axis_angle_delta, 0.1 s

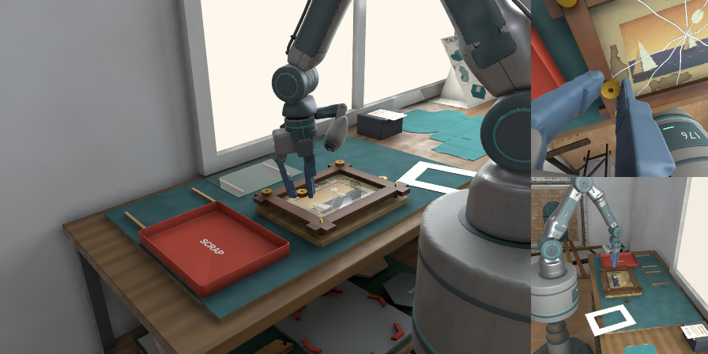R 397 191 102, -4 -6 -100, -35 -93 7, 23. Base. Camera -416 672 557, 83 -39 -40, -45 -89 -6

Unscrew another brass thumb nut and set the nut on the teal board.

position: 3.3 0.1 0.1; rotation: -0.01 -0.02 -1.00 27.5; gripper: 1.6
base: 0.0 0.0 0.0
